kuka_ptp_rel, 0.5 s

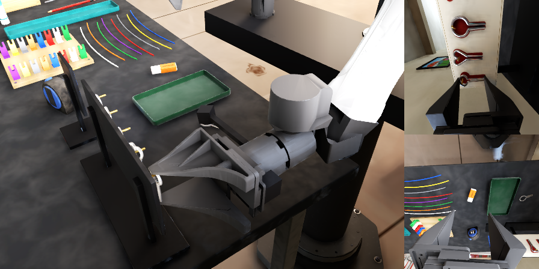R joints 2 5 97 66 92 16, 364 -283 166, 21 -3 -98, 23 97 2, 75. L joints 17 48 106 -63 102 91, 659 114 119, 100 -7 -1, -1 -2 -100, 54. Camera 792 393 453, -44 -62 -65, -79 62 -5

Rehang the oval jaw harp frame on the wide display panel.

L: PTP_REL {A1 0.00, A2 -0.57, A3 1.37, A4 -0.41, A5 0.20, A6 0.00}
L: GRIP(74.7)
